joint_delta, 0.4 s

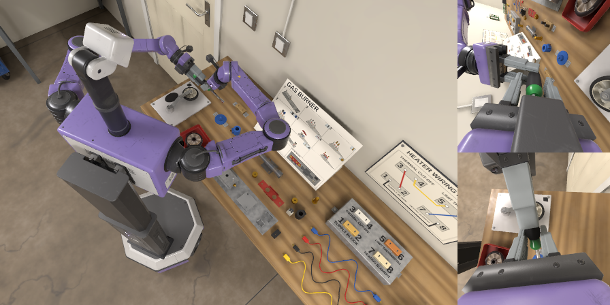R joints 93 49 83 105 90 63 -46, 518 -73 183, 11 56 -82, 98 -20 0, 28. L joints 86 33 82 83 138 58 -9, 524 -40 196, -17 -89 -43, 9 42 -90, 46. Torso joints 820. Base. Camera -275 -451 1250, 44 13 -89, 40 -92 7

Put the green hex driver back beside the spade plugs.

R500501500500500500500483 L529575507503484593450514
